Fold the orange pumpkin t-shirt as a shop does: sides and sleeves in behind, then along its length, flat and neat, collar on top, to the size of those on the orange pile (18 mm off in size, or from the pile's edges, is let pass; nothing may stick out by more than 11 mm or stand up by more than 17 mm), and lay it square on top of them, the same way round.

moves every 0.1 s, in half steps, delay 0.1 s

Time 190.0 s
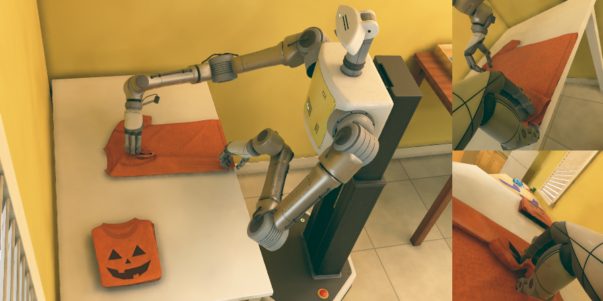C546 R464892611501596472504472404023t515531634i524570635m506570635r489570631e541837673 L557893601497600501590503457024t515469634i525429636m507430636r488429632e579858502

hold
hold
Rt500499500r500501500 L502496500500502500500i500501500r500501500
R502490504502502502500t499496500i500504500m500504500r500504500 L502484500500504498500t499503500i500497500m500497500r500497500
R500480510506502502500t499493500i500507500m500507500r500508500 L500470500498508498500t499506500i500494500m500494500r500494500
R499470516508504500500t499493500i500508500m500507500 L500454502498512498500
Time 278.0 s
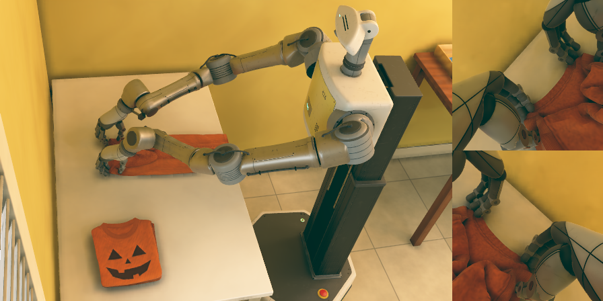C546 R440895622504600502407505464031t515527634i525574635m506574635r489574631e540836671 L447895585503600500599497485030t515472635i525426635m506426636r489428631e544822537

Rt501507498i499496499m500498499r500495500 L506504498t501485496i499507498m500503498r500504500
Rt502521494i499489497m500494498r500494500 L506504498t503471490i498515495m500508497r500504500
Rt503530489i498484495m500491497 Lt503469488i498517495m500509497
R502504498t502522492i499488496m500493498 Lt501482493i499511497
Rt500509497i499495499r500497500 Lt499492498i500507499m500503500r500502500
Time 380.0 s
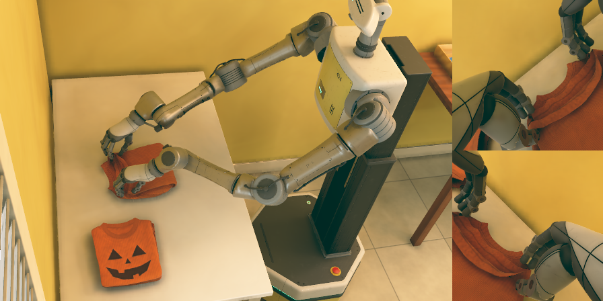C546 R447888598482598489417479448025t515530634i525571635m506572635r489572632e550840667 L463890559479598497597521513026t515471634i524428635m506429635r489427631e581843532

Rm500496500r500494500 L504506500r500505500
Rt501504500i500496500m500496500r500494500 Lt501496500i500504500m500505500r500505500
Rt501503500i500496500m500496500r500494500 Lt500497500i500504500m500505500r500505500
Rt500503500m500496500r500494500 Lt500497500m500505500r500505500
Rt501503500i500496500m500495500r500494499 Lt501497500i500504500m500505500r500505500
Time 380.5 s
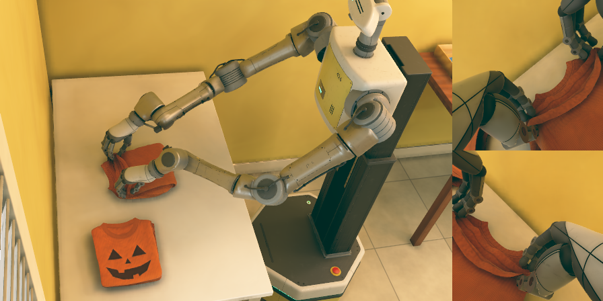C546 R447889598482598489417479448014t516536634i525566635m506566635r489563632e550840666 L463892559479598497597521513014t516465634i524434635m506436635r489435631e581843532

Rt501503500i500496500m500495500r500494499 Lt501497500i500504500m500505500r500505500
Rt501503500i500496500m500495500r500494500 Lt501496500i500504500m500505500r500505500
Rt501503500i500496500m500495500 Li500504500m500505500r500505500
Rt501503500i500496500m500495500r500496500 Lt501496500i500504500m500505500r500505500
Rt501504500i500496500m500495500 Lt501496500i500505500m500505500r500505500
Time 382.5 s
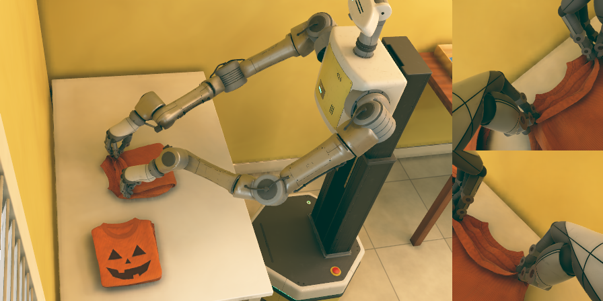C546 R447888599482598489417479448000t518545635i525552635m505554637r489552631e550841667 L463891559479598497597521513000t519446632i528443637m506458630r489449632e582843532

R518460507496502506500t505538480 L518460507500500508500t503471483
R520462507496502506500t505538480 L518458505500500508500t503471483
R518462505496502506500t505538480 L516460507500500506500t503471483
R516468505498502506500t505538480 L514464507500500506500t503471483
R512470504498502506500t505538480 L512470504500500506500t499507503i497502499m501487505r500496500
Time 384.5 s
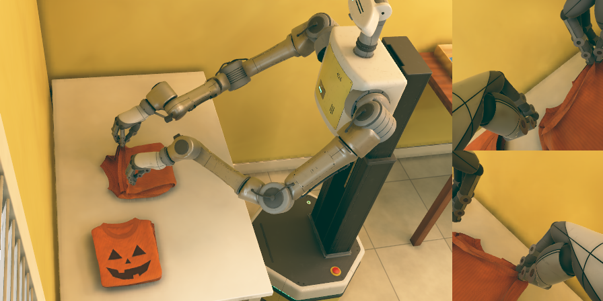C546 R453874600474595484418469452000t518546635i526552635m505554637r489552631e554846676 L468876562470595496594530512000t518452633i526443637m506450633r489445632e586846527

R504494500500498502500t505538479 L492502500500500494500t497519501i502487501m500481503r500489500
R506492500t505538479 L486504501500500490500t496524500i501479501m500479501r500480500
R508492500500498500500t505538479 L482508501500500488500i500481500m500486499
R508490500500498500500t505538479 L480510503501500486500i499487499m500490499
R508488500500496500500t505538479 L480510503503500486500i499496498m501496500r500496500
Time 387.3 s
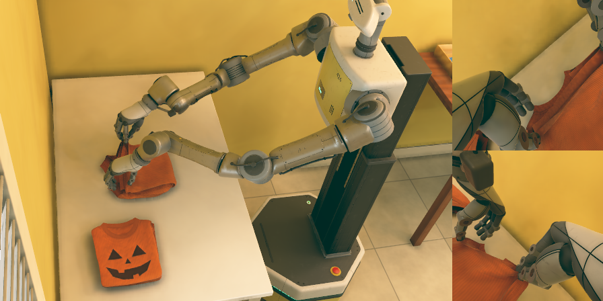C546 R455870600475595482421469447000t518546635i526552635m505554637r489552631e554845680 L457886563499600499599501513037t514476634i525423635m506423636r489423632e568829543

Rt505538479 L504518502502500498500
Rt505538479 L504520502
Rt505538479 L504518502
Rt505538479 L506516500
Rt505538479 L506510498
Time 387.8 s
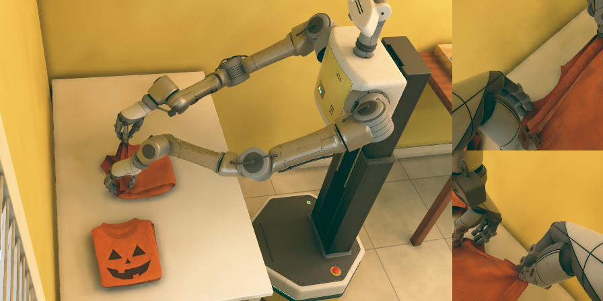C546 R455870600475595482421469447000t518546635i526552635m505554637r489552631e554845680 L457891564500600500599500513037t514476634i525423635m506423636r489423632e568829546

Rt505538479 L504506498
Rt505538479
Rt505538479
Rt505538479
Rt505538479
Rt505538479
Rt505538479
Rt505538479 L506500500500498498500
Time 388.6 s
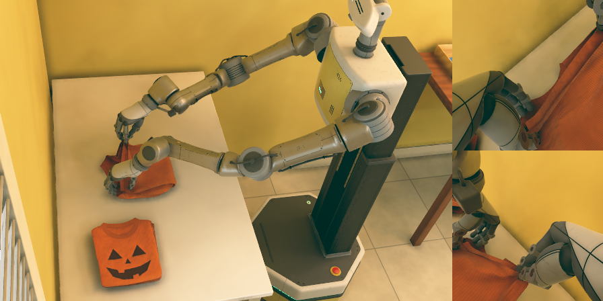C546 R455870600475595482421469447000t518546635i526552635m505554637r489552631e554845680 L457893563500600500599500513037t514476634i525423635m506423636r489423632e568830547

Rt505538479 L508502502502498494500
Rt505538479 L508502502502500492500
Rt505538479 L508502502500500494500
Rt505538479 L506500500
Rt505538479
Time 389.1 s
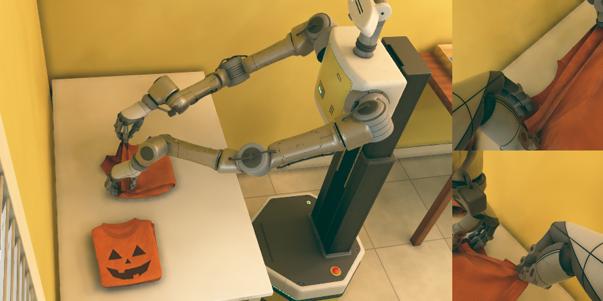C546 R455870600475595482421469447000t518546635i526552635m505554637r489552631e554845680 L458894564505600501599495514037t514476634i525423635m506423636r489423632e567828549

Rt505538479
Rt505538479
Rt505538479
Rt505538479
Rt505538479 Lt500500501
Rt505538479 L508498498
Rt505538479
Rt505538479
Rt505538479
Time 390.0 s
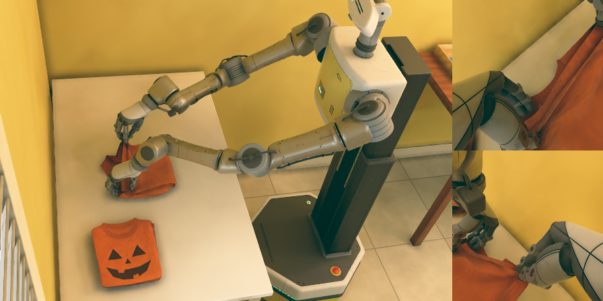C546 R455870600475595482421469447000t518546635i526552635m505554637r489552631e554845680 L458894564505600501599495514036t514475635i525423635m506423636r489423632e567828549

Rt505538479 Lt500501500
Rt505538479 Lt501496500m500503500r500503500
Rt505538479 Lt501493500i500503501m500506500r500506500
Rt505538479
Rt505538479 Lt501494499i500504500m500506499r500506500
Rt505538479 Lt501494500i500506500m500506500r500506500
Rt505538479 Li500506500m500505500r500506500
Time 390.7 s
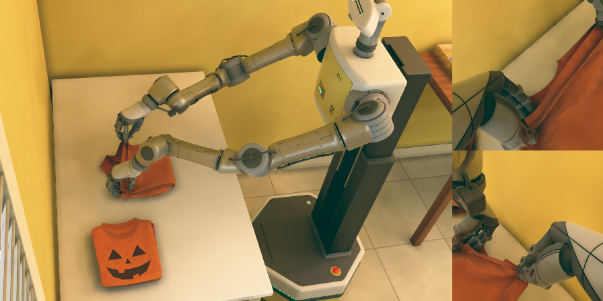C546 R455869600475595482421469447000t518546635i526552635m505554637r489552631e554845680 L458894564505600501599495514026t515469635i525426636m506429635r489429632e567828549

Rt505538479 Lt501496500i500506500m500505500r500506500
Rt505538479 Lt501494500i500507500m500505500r500506500
Rt505538479 Lt501494500i500506500m500505500r500506500
Rt505538479 Lt501494500i500506500m500505500r500506500
Rt505538479 Lt501493500i500507500m500505500r500506500
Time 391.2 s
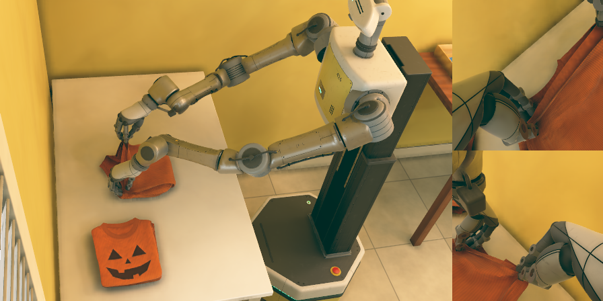C546 R455870600475595482421469447000t518546635i526552635m505554637r489552631e554845680 L458894564505600501599495514010t516462635i525436636m506437636r489438632e567828549

Rt505538479 Lt501493499i500507499m500505499r500506499
Rt505538479 L504498500t501492499i499508499m500506500r500506499
Rt505538479 Lt502491499i499507499m500505500r500505500
Rt505538479 Li499507499m500505500
Rt505538479 Lt502488496i498507497m500504498
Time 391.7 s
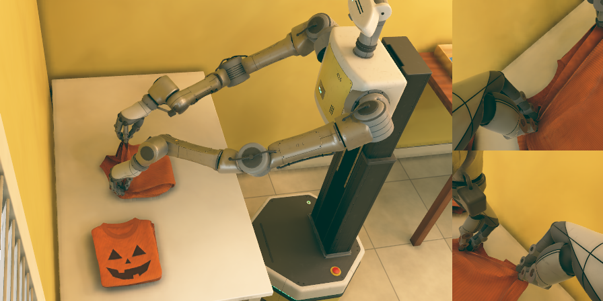C546 R455870600475595482421469447000t518546635i526552635m505554637r489552631e554845680 L458894564505600501599495514000t517458636i525443636m506444636r489447631e567828549

Rt505538479 Lt503472489i496516494m500509495
Rt505538479 Lt505460480i494523490m499513493
Rt505538479 Lt506457478i494525489m499514493
Rt505538479 Lt506457478
Rt505538479 Lt506458478
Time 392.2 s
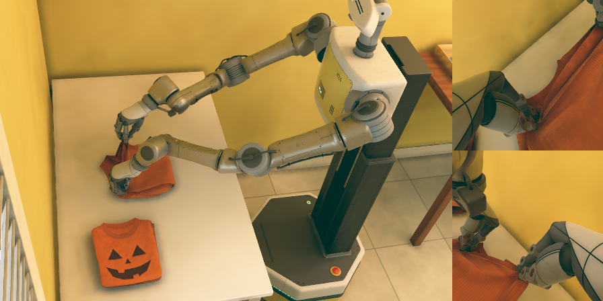C546 R455870600475595482421469447000t518546635i526552635m505554637r489552631e554845680 L458894564505600501599495514000t518455635i526445636m507450634r489449632e567828549

Rt505538479 Lt506458478i493524488
Rt505538479 Lt506458478
Rt505538479 Lt505460479
Rt505538479 Lt505461479i492524488
Rt505538479 Lt505461479
Rt505538479 Lt505461479
Rt505538479 Lt505461479
Rt505538479 Lt505461479
Rt505538479 Lt505461479
Rt505538479 Lt505461479
Rt505538479 Lt505461479
Rt505538479 Lt505461479
Rt505538479 Lt505461479
Rt505538479 Lt505461479
Rt505538479 Lt505461479
Rt505538479 Lt505461479
Rt505538479 Lt505461479
Rt505538479 Lt505461479
Rt505538479 Lt505461479
Rt505538479 Lt505461479
Rt505538479 Lt505461479
Rt505538479 L508488500500502504500t505461479
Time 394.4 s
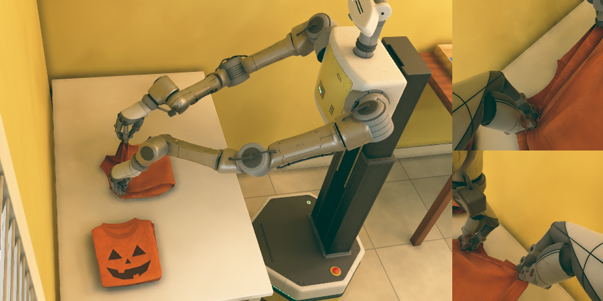C546 R455870600475595482421469447000t518546635i526552635m505554637r489552631e554845680 L458894564505600501599495514000t518452635i527445636m508451634r489449632e567828549

Rt505538479 L510476498500502508500t505461479
R504498500500502502500t505538479 L514464497499504514500t505461479
Rt505538479 L520454497499504518500t505461479
R502498500500504500500t505538479 L524450499497504522500t505461479
R502496500502504500500t505538479 L526450501497504522500t505461479
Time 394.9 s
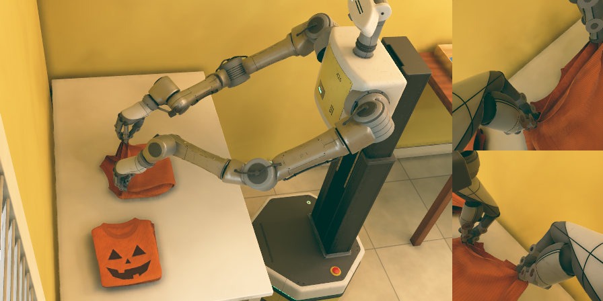C546 R455870601474595482421468448000t518546635i526552635m505554637r489552631e554845680 L460886564494600500599506511000t518452635i527445636m508451634r489449632e572834539

R502496502502504500500t505538479 L528452501499504520500t505461479e530520455
R504496502500504500500t505538479 L530454501499504520500t505461479
R504496502t505538479 L530458501499504518500t505461479
R504494502500504502500t505538479 L532464503499502516500t505461479
R502494504t505538479 L528470503499502514500t505460479
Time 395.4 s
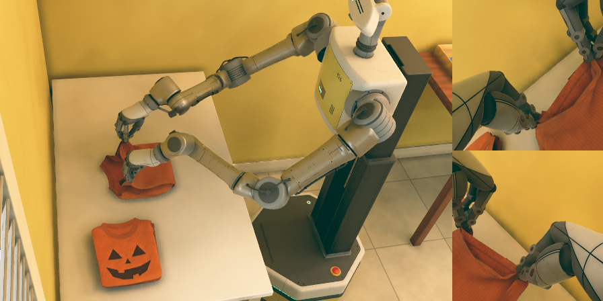C546 R456869601473595484419469450000t518546635i526552635m505554637r489552631e554846679 L466874564475597498597525508000t518452635i527445636m508451634r489449632e581841527

R504498502500502500500t505538479 L520478503500500510500t505460479
R504498502t505538479 L512488500t505460479
Rt505538479 L506496500t505461479
Rt505538479 Lt505461479
Rt505538479 Lt505461479
Rt505538479 Lt505461479
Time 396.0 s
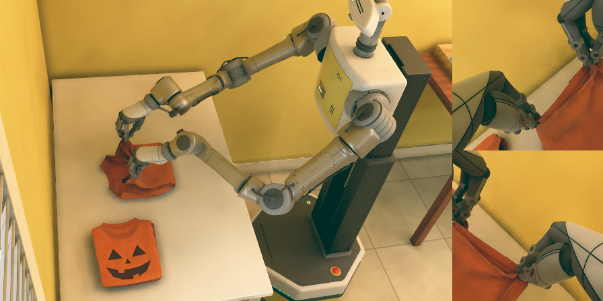C546 R456869602473595484418469451000t518546635i526552635m505554637r489552631e555846679 L470870564470595498595530508000t518451635i527444636m508451634r489449632e586844524

Rt505538479 Lt505461479
Rt505538479 Lt505461479
Rt505538479 L498498502t505461479
Rt505538479 Lt505461479
Rt505538479 Lt505461479
Rt505538479 Lt505461479
Rt505538479 Lt505461479
Rt505538479 Lt505461479
R506492502t505538479 L508494500498500502500t505461479
R518482507498500502500t505538479 L520482505498500504500t505461479
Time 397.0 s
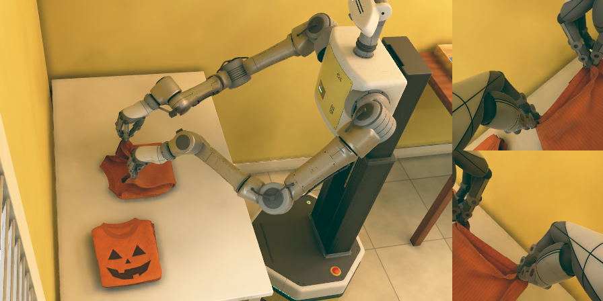C546 R456869602473595484418469451000t518546635i526552635m505554637r489552631e555846679 L469870564470595498595530508000t518451635i527444636m508451634r489449632e585844524

R534470511498502504500t505538479 L534468509500500504500t505461479
R549458514498502504500t505538479 L549454514500500506500t505461479
R557454516496502504500t505538479e519514535 L559450518500500508500t505461479e521510481
R561456520496502506500t505538479 L565456519498500506500t505461479
R565464521496502506500t505538479 L565462521498502508500t505461479
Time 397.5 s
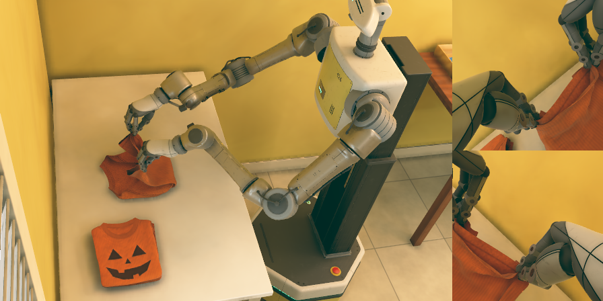C546 R465861605470594483419465453000t518546635i526552635m505554637r489552631e559850686 L478862567465594497593535507000t518451635i527444636m508451634r489449632e590847521

R569472521496502506500t505538479 L569470521500502510500t505461479
R573478521496502508500t505538479 L573476521500500510500t505461479
R575480521494502512500t505538479 L575480521500500510500t505461479e536524491
R577484523494502512500t505538479 L577484523498502512500t505461479e540524492
R577490523494500512500t505538479 L579488523497502514500t505461479e544528494
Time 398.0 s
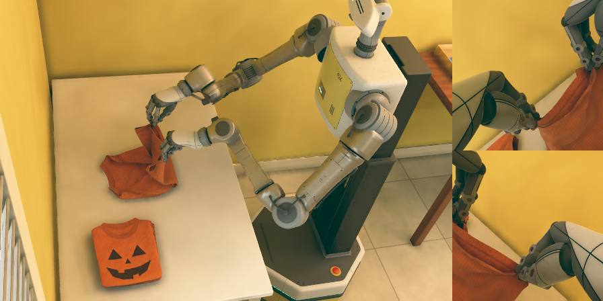C546 R482854610462590479421457457000t518546635i526552635m505554637r489552631e570858694 L496854572457590497590543506000t518451635i527445636m508451634r489449632e599853518

R579496523494500510500t505538479 L577496523500502512500t505461479
R577504523494502510500t505538479 L575504523500502512500t505461479
R577512523496502510500t505538479 L575512523500502512500t505461479
R577520521496502512500t505537479 L575520523500502512500t505461479e560530502
R575526521494500512500t505537479 L573528523500502512500t505461479e562528500
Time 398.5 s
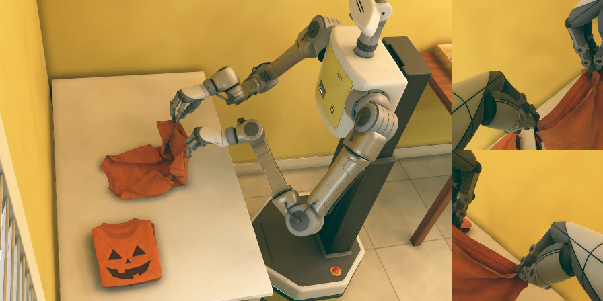C546 R502853616453585475425447460000t518546635i526552635m505554637r489552631e590867701 L515853578446584497584554504000t518451635i527445636m508451634r489449632e613862518

R573532521494500510500t505537479 L571532521500502512500t505461479e566528501
R569536521496502510500t505537480 L567536521500502510500t505461479e568526503
R567538519496502510500t505537480 L563538521500502510500t505461479e568522503
R563542519494500510500t505537480 L561542518500500512500t505461479e568518503
R559550518494500510500t505537480 L559548516500500512500t505460479
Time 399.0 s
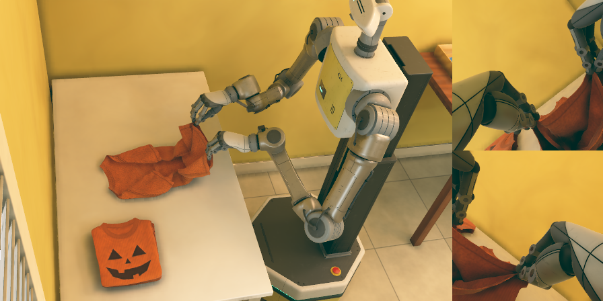C546 R520861622444578472431438464000t518546634i526552635m505554637r489552631e618874705 L533861584437578497578563503000t518452635i527445636m508451634r489449632e631869518

R557554518496502510500t505537480 L557554516500500510500t505460479
R555558518496502510500t505537480 L555558516500500510500t505460479
R555558518494502510500t505537480 L553560516500500512500t505460479e556506498
R553558516494502510500t505537480 L551560516500502512500t505460479
R553558516496502510500t505537480 L549558514500502510500t505460479
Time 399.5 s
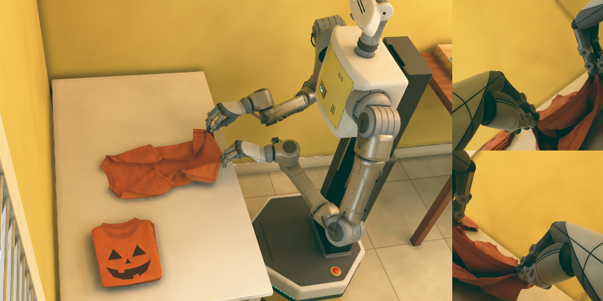C546 R535875627437571468436430468000t518546634i526552635m505554637r489552631e651874700 L548875589429571496571571503000t518451635i527444636m508451634r489449632e649872519

R553560516496502510500t505537480 L551558514500500508500t505461479
R551556516496502510500t505537480 L547554514500500510500t505461479
R549548514496502510500t505537480 L543548514500500510500t505461479e520498499
R543538514496500508500t505537480 L538538512500500508500t505461479
R534526511496500506500t505537480e535482473 L530526509500502506500t505461479
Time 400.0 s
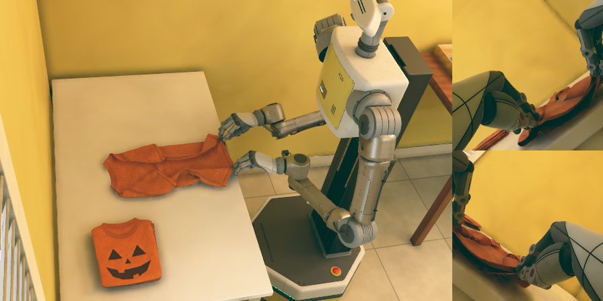C546 R548890631431564467442423472000t518546634i526552635m505554637r489552631e678868678 L560890592423563496563577502000t518451635i527444636m508450634r489449632e658872519

R524514507498500504500t505537480e520490493 L520516507t505461479
R512504504t505537480 Lt505461479
R504500502t505537480 L502500502500500500500t505461479
Rt505537480 Lt505461479
Rt505537480 L500498500t505461479
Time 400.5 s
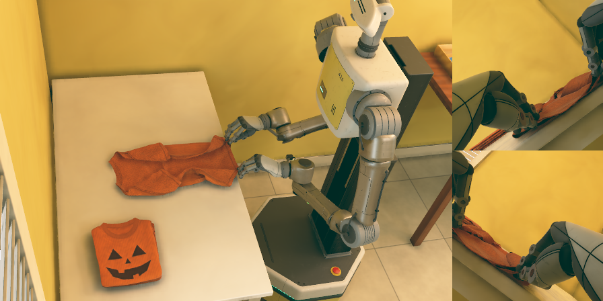C546 R554893632429561466445421474000t518546634i526552635m505554637r489552631e684865674 L564894594421561497561579502000t518451635i527444636m508450634r489449632e660873519

Rt505537480 Lt505461479
Rt505537480 Lt505461479
R500500500t505537480 L500500500t505461479
Rt505537480 Lt505461479
Rt505537480 Lt505461479
Rt505537480 L500498500t505461479
Rt505537480 Lt505461479
Rt505537480 Lt505461479
R500500502t503529485i495486493m500491494r500504501 Lt504469484i493518491m498504497r500496500
Rt500507495i499502499m501507498r500512501 Lt499495496i497502497m500490501r499485501
Rt497482500i499521501m501520499r500523501 Lt497518499i498482500m500475502r500473502
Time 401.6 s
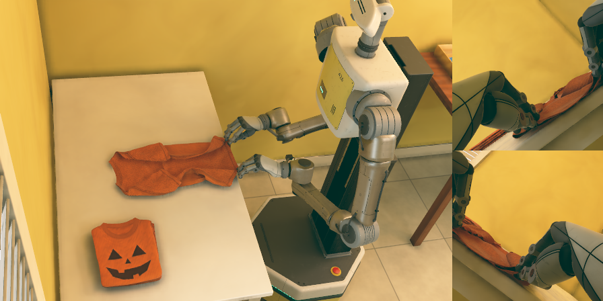C546 R553894632429561466444421474000t518547634i528552635m505554636r489554632e683865674 L564894593421561496561579502000t518450634i528445636m507450634r489447632e660872519

Rt496478501i497525501r500517500 Lt496523500i498479500m501474502r500481500
Rt495472501i498523499m501517499r500509499 Lt495530500i499479499m500481501r500492498
Rt498487500i499510499m500509500r500507499 Lt497516500i498490499m499492500r500495498
Rt499496500 Lt499506500i499497500
Ri500499500r500505500
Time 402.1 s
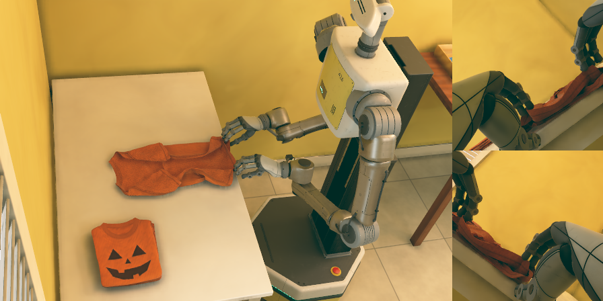C546 R553894632429561466444421474041t514521634i525579635m507578635r489575631e683865674 L564894593421561497561579502041t514478634i525421635m507422635r489424631e660872519

Rt500502500
Lt500499500
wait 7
R516492505502500496500 L516494503500498496500
R526486511504500490500 L528486503502498488500
R521474513509502482500 L526474497503498480500
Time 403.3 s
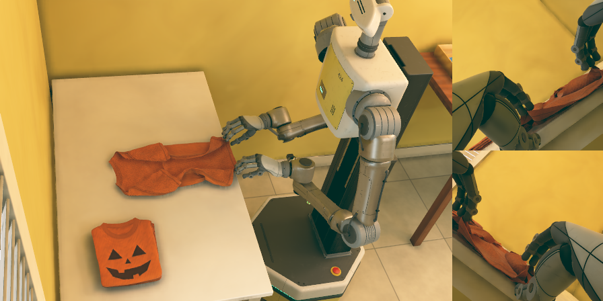C546 R555893633430563467443423473039t514523634i525578635m506579635r489579631e684864675 L566893593422563496563578503039t514477634i525422635m506422635r489421631e661873519

R508464512511502476500 L512464488501498472500
R492454510513504471500 L499456480501496468500
R482450507513506469500 L489450476503496466500e500504512
R476452507513506467500 L485450471503496464500e481506513
R472456507515506467500m500499500 L481454469501496464500e465510517
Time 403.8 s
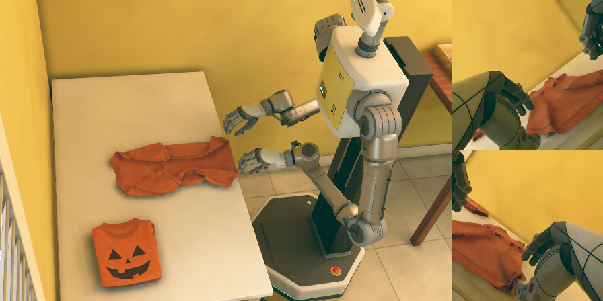C546 R555883636447581476425442468039t514523634i525578635m506579635r489579631e675865701 L568883589443582497582557506039t514477634i525422635m506422635r489421631e667873521

R464464507515508467500 L475462467501494466500e449512522
R458470504513510467500 L467470467501494466500
R454476502511510468500 L459476468501494470500
R452480500511508472500 L457480470501494472500
R458484500509506480500 L463484474501496478500
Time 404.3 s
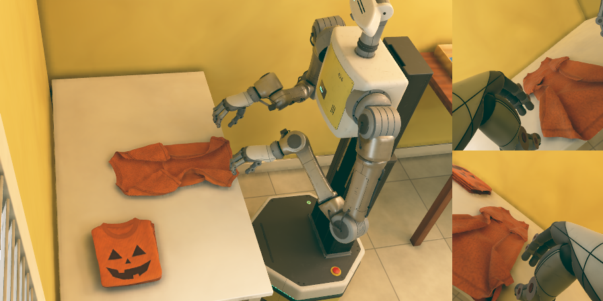C546 R545876637472595489410470469039t514523634i525578635m506578635r489579631e641874707 L560876580470595497595530511039t514477634i525422635m506422635r489421631e653875525

R468488501507504486500 L473488483501496486500
R484492501504504492500 L488492490500498494500
R498496500 L498496496500498498500
hold
hold
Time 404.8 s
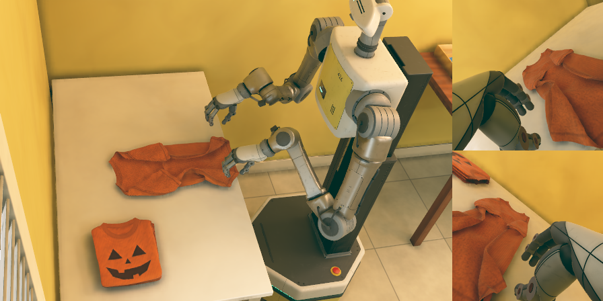C546 R540874638480598494407479471039t514523634i525578635m506578635r489579631e625876701 L556874577480598497597521513039t514477634i525422635m506422635r489421631e643875527

R500500500500492502500t500501500m500498500r500498500 L500500500500508500500t500499500i500502500m500502500r500501500
R498500502498482502500t501504500i500496500m500496500r500495500 L500500500500518500500t501496500i500505500m500505500r500505500e495486466
R498500504498474502500m500496500 L498500498500526500500i500505500m500505500
R498500504496466504500t501504500 L496502498500534498500t501496500i500504500m500504500r500505500
R498502504496462504500i499500500 L496504498498538498500m500501500
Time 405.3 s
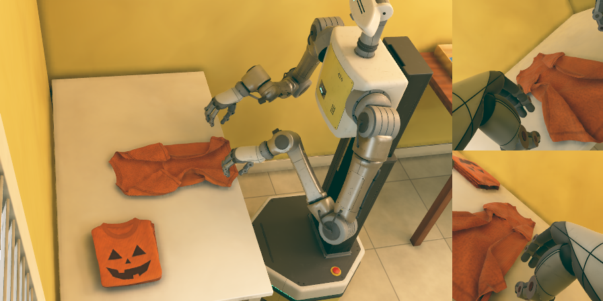C546 R539874638480598490412478458032t515527634i525575635m506574635r489574631e624874708 L555875577480598500598520499031t515473634i525426635m506426635r489426631e642873522

R500504504496462504500t501510498i499496499m500497499 L496506498498538498500t501488498i499507499m500503499
R498504504494462504500t500500501i500499500m501500500 L496506498500538498500t500499500i500501500m500501500
R498504502494462504500t500504499i500498500m500498500 L496506498500538498500t500496499i500503499m500502499
R498506502494464504500t499495501i501501501m500501501 L496508498500538498500t499505501i500497500m500499500
R498508502494462504500m500501500 L496508498500538498500
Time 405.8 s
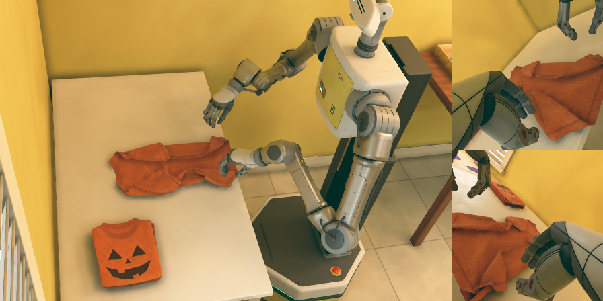C546 R538876638482596480432473431025t515532634i524573635m507572635r489574631e619863727 L554877577483598504592518465022t516468633i525431635m506429635r489428631e640864506

R498510504496462504500 L496508498500538498500i500497501m500499501
R498510502496462504500t500499500 L494510498500538496500
R498510502496462504500 L494510498502538496500
R498510502494462504500 L494510498500538498500e464440449
R498510502494462502500 L496510498500538498500
